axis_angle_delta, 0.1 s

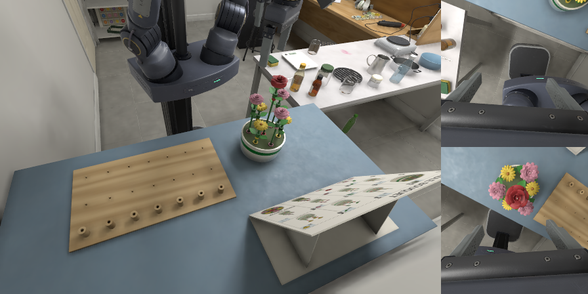R 497 6 359, 0 0 -100, 34 -94 0, 105. L 297 193 350, 0 0 -100, 0 -100 0, 110. Camera 863 -456 632, -49 41 -76, 59 81 6

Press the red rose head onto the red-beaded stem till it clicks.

right position: -4.8 1.4 0.8; rotation: 0.64 -0.55 0.54 0.1; gripper: 10.8
left position: 0.0 0.0 0.0; rotation: 0.44 -0.90 -0.03 0.1
